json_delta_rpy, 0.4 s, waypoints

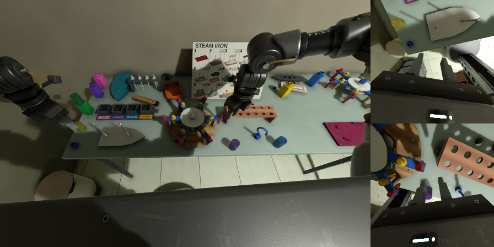R 472 -242 950, 0 0 -100, 50 -86 0, 30. L 409 401 1033, 0 0 -100, -48 -87 0, 44. Base. Camera 120 -3 1447, 54 -4 -84, -7 -100 0

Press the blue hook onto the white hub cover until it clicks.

{"right": {"position": {"x": -64.6, "y": -153.3, "z": -21.5}, "rotation": {"roll": -0.1, "pitch": 0.2, "yaw": 12.9}}, "left": {"position": {"x": -0.1, "y": -1.1, "z": 0.7}, "rotation": {"roll": 0.1, "pitch": 0.0, "yaw": 0.0}}}
